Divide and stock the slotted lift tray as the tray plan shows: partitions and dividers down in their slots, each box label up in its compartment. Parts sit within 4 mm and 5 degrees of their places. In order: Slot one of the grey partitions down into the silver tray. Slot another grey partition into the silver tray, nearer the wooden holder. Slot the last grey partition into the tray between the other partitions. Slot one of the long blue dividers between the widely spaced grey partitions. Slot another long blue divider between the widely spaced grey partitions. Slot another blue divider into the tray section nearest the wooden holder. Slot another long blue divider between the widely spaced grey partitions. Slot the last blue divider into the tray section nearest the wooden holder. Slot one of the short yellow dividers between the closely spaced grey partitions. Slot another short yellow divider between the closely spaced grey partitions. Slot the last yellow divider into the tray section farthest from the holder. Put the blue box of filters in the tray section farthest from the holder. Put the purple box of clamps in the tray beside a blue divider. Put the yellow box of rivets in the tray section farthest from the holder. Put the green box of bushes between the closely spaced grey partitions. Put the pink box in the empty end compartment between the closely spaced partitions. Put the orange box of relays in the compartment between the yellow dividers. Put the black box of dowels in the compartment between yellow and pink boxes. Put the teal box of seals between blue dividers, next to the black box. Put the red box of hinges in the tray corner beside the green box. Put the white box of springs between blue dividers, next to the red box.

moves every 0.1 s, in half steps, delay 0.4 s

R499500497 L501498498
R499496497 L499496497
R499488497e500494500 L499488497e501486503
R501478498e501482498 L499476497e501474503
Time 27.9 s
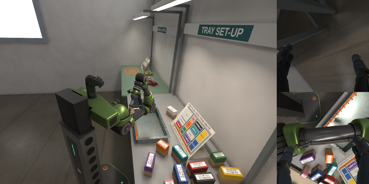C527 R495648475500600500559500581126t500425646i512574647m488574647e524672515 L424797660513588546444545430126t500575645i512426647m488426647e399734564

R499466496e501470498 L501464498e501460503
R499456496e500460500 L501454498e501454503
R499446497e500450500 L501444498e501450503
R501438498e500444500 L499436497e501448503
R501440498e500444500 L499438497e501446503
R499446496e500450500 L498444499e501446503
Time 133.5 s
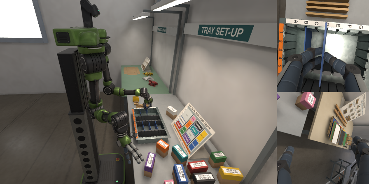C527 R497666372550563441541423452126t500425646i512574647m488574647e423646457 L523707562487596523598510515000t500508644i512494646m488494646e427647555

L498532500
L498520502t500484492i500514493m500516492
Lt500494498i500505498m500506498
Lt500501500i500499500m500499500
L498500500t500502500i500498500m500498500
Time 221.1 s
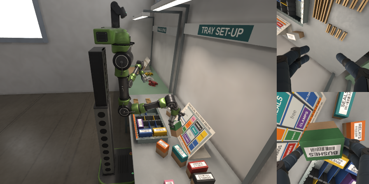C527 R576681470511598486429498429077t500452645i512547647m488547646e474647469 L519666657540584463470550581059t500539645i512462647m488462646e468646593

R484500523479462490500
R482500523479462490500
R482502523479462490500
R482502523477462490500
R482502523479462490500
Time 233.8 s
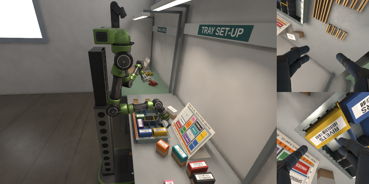C527 R558698478502599517412494546068t500457645i512542647m488542646e456646468 L519666657540584463470550581059t500539645i512462647m488462646e468646593

R519500369492536503500
R511500368492536503500
R501498368494536504500
R493498367494536504500
R485500366494534504500
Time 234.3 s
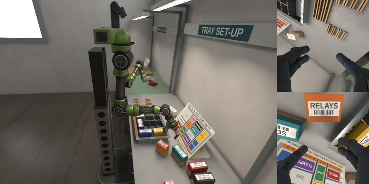C527 R567698449504599512428494569068t500457645i512542647m488542646e469647470 L519666657540584463470550581059t500539645i512462647m488462646e468646593

R481500368494534504500
R474498370494534504500
R468498373494532504500
R458500374494530504500
R452500376494530504500
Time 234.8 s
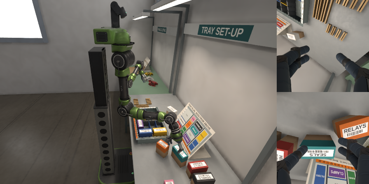C527 R566698418504600508450495587068t500457645i512542647m488542646e479647467 L519666657540584463470550581059t500539645i512462647m488462646e468646593

R450498376494530504500
R450500380494528504500
R453508390494526504500
R460516404496522504500
R475514440496514502500
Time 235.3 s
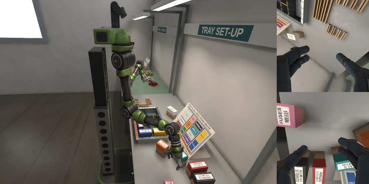C527 R558698389503600503473497596068t500457645i512542647m488542646e486646458 L519666657540584463470550581059t500539645i512462647m488462646e468646593

R488506473
hold
hold
R498498502
hold
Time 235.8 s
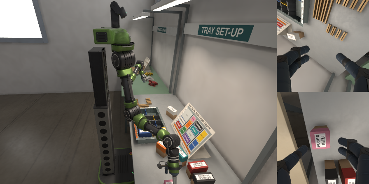C527 R549700368501600500490500599068t500457645i512542647m488542646e490644450 L519666656540584463470550581059t500539645i512462647m488462646e468646593

hold
R502522500500500502500
R504542500
R504554500502500502500
R502550500t500505500i500496500m500496500
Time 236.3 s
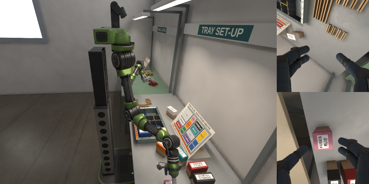C527 R549700368501600500490501600068t500457645i512542647m488542646e490644451 L519666657540584463470550581059t500539645i512462647m488462646e468646593

R500536500i500495500m500495500
R498522500t500505500i500495500m500495500
R498510500t500505500i500495500m500495500
Rt500505500i500495500m500495500
Rt500505500i500495500m500495500
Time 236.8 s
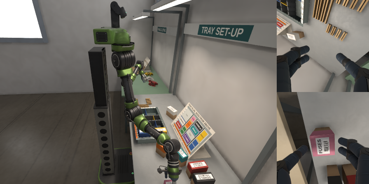C527 R550710368499600500490499600064t500459645i512540647m488540646e492644449 L519666656540584463470550581059t500539645i512462647m488462646e468646593

Rt500505500i500499500m500499500
Rt500506499i500495499m500495499
Rt500513497i500489498m500489498
Rt500519495i500484497m500484497
hold
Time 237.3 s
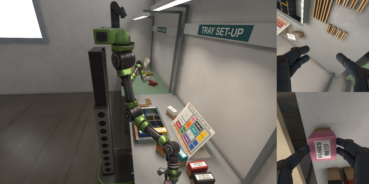C527 R550712368499600500490500600051t500466645i512535647m488535646e492644449 L519666656540584463470550581059t500539645i512462647m488462646e468646593

Rt500519495i500483497m500483497
hold
hold
hold
R498498502
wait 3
R498456500
R498414502
R500384504
R501382512500502498500
R507390519503506492500
R510404525505512486500
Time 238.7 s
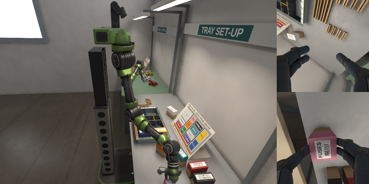C527 R550705368500600500490500600049t500467645i512533647m488533647e491644450 L519666656540584463470550581059t500539645i512462647m488462646e468646593

R513430533508520479500
R517454541510524471500
R520478548513528467500
R522492554513528467500
R524498556513528467500
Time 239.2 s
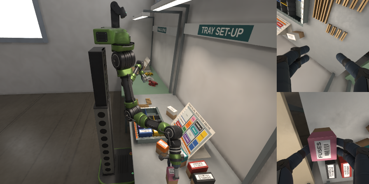C527 R552682372508600502497498600049t500467645i512533647m488533647e490644451 L519666656540584463470550581059t500539645i512462647m488462646e468646593

R521502558515528469500
R521502558517528469500
R519502558518530471500
R519502558520530472500
R519504560520528474500
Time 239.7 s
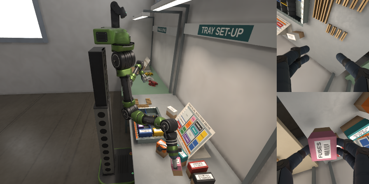C527 R558680385534594507517487598049t500467645i512533647m488533647e484646458 L519666656540584463470550581059t500539645i512462647m488462646e468646593

R519504560520528474500
R517502562522530476500
R515502563526530478500
R513502565528530480500
R513504567528530482500
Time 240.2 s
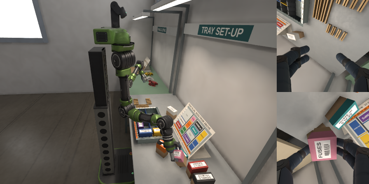C527 R564681398555583509534467588049t500467645i512533647m488533647e477647466 L519666656540584463470550581059t500539645i512462647m488462646e468646593

R513504567530530482500
R513504567529530484500
R513502567530530482500
R511502567530530482500
R511504567530530482500
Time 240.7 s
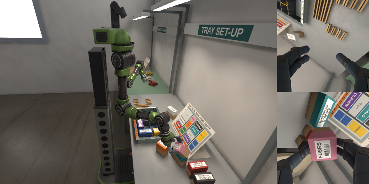C527 R568682414570571510547444568049t500467645i512533647m488533647e470647472 L519666657540584463470550581059t500539645i512462647m488462646e468646593

R510502569529530484500
R510504569529528484500
R508502573529528488500
R504504575533530495500
R500502578534530499500
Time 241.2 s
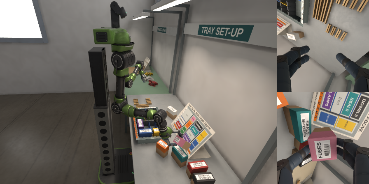C527 R572682429580559506552425540049t500467645i512533647m488533647e462646476 L519666657540584463470550581059t500539645i512462647m488462646e468646593

R498502580534528501500
R498502580534528501500
R498502580534528501500
R498502580534528501500
R496502580534528501500
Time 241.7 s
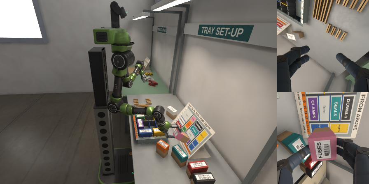C527 R573683447584555500555417508049t500467645i512533647m488533647e455645476 L519666657540584463470550581059t500539645i512462647m488462646e468646593

R494502580534528503500
R492502580534528505500
R490502579531528511500
R486500579531528515500
R482500579529528518500
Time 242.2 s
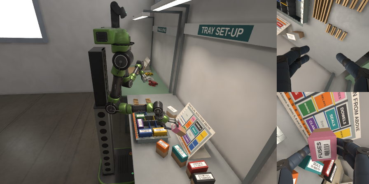C527 R573684466582557495554420473049t500467645i512533647m488533647e451645471 L519666657540584463470550581059t500539645i512462647m488462646e468646593

R480500579528526520500
R480500579528526520500
R482500579531528519500
R480502579530528521500
R480500577528528520500
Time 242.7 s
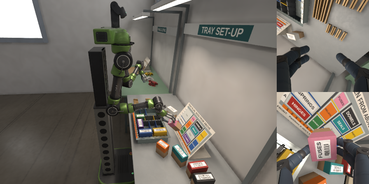C527 R570685485573568491553436443049t500467645i512533647m488533647e453645466 L519666657540584463470550581059t500539645i512462647m488462646e468646593

R478500574524526524500
R474500572520526526500
R472500570516526529500
R470500568513528533500
R469500566513526533500
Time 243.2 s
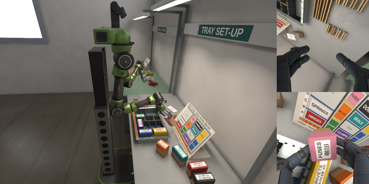C527 R565686503558581493546460421049t500467645i512533647m488533647e460646464 L519666657540584463470550581059t500539645i512462647m488462646e468646593

R469500564513526533500
R469500566513526533500
R471500564511526535500
R471500564511526535500
R471502564511526533500
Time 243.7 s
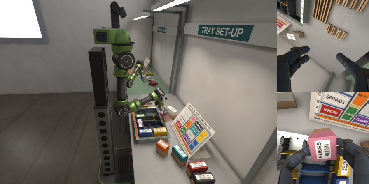C527 R558687519535594492535479408049t500467645i512533647m488533647e470647467 L519666657540584463470550581059t500539645i512462647m488462646e468646593

R473510556512524529500
R476516546510520525500
R486514527507512515500
hold
hold
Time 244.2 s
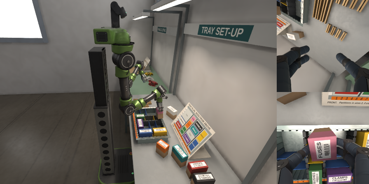C527 R551688534507600496518495402049t500467645i512533647m488533647e479647473 L519666657540584463470550581059t500539645i512462647m488462646e468646593

hold
hold
hold
R498498496
hold
hold
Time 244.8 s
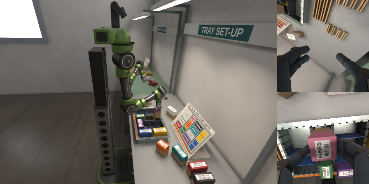C527 R550690538500600499513498401049t500467645i512533647m488533647e481647474 L519666657540584463470550581059t500539645i512462647m488462646e468646593

hold
R498504498
R498512500
R498524500
R498536500
R498552498
R498564498
R498568498
